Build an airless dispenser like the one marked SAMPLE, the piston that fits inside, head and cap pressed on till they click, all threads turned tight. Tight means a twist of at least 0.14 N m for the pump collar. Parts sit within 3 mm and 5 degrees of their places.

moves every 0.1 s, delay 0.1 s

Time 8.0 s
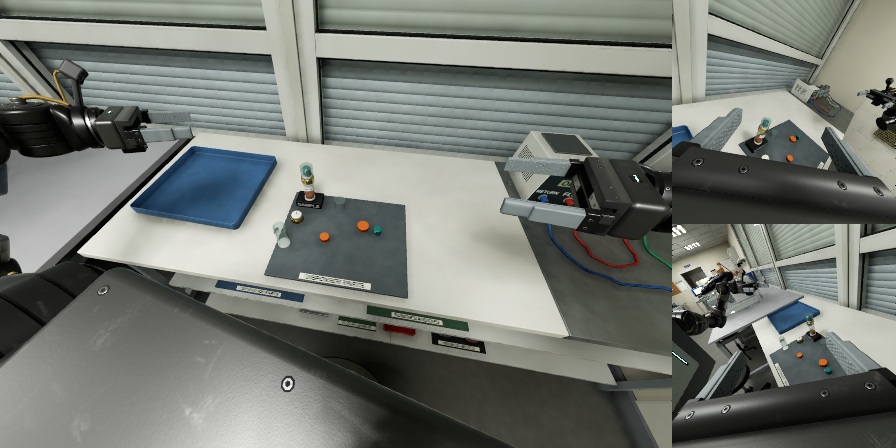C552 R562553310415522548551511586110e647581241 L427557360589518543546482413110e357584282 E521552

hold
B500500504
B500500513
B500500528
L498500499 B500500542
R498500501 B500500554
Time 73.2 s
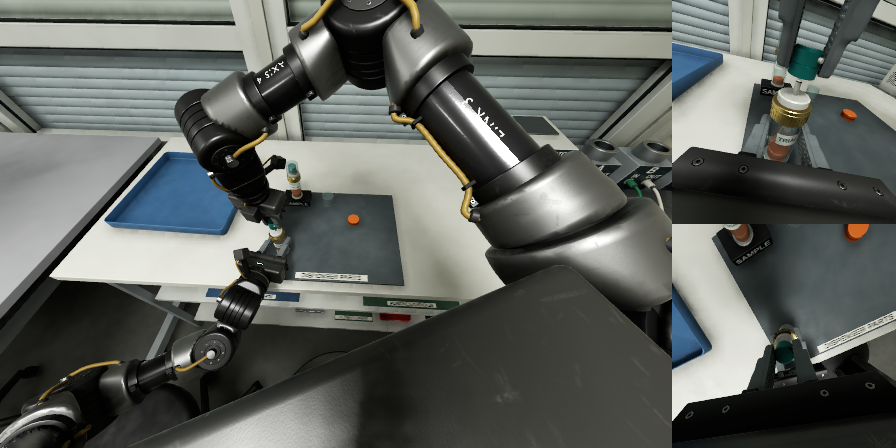C553 R461613335505599516595500470024e512514331 L462632337523521595597499476037e388624244 E480553

R500510500
R500511500
R500512501
R500511501
R500510501
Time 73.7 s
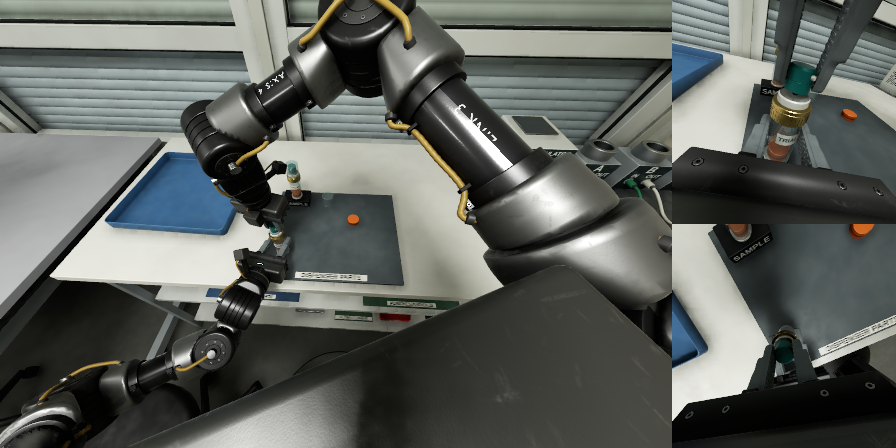C552 R461617335505599517596500470024e511517332 L462632338523521595597499476037e388624244 E480553

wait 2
R500507501
R500505501
R500502501
R500499501
R500498501
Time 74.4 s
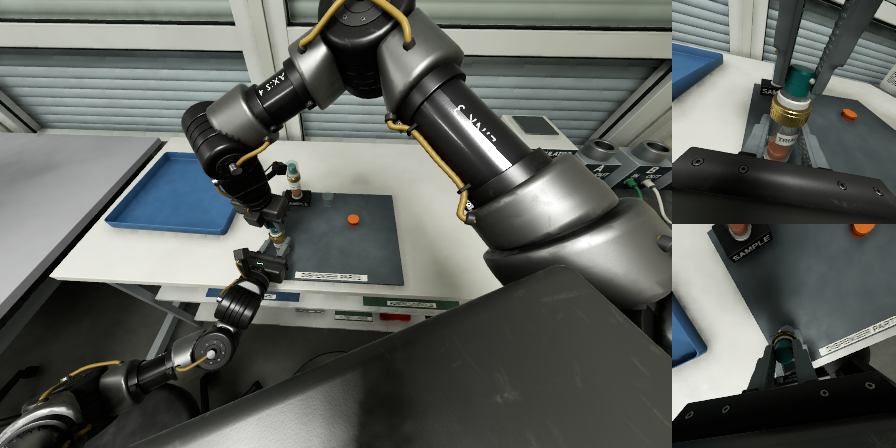C553 R461617335505599517596500471024e511518332 L462632338523521595597499476037e388624244 E480553

R500497500
hold
R500497500
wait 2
R500498500500500500519
hold
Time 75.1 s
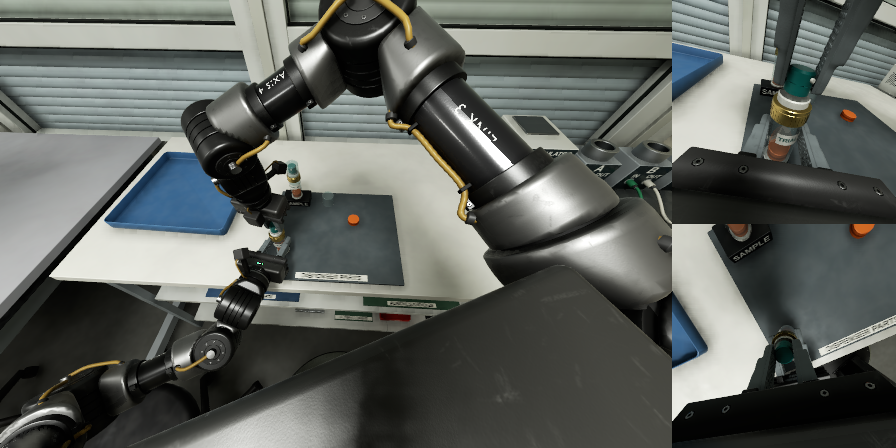C553 R461616335505599516596500470024e511517331 L462631337524521595597499476037e388624244 E480553

hold
hold
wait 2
R500498500501499500500
R500495500502497499500
R499488499503492499500
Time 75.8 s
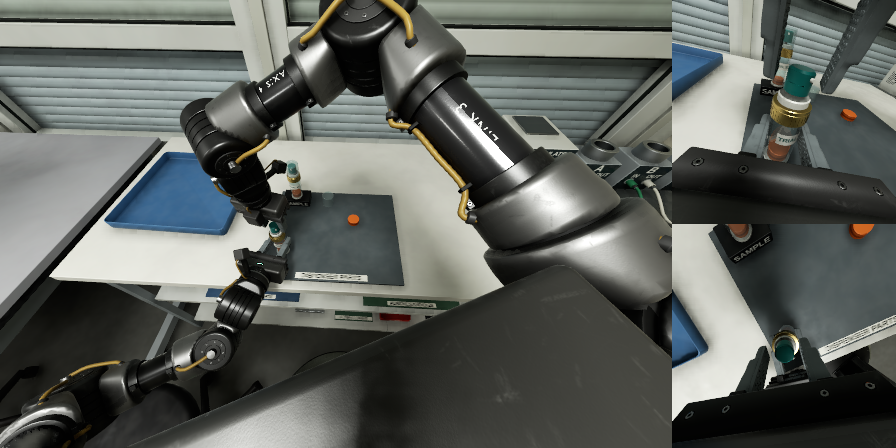C553 R461615335505598517596501471043e511516331 L462632337523521595597499476037e388624244 E480553

R499482499504487499500
R501480501506484499500
R504484506507483499500
R508492512508482499503
R512500518508481500500
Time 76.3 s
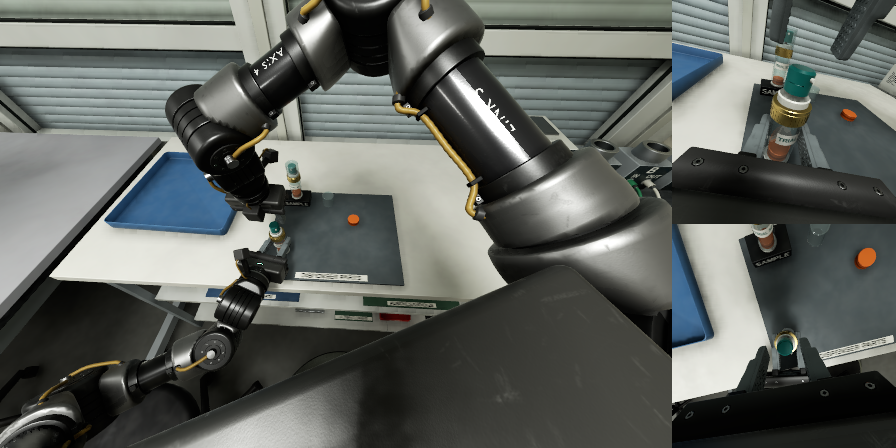C553 R462608336502597526600500492043e512509328 L462632338524521595597499476037e388624244 E480553

R515505521507481501504
R516508522507481501500
R516509522507482501500
R515508523508482502500
R515508523508482503504
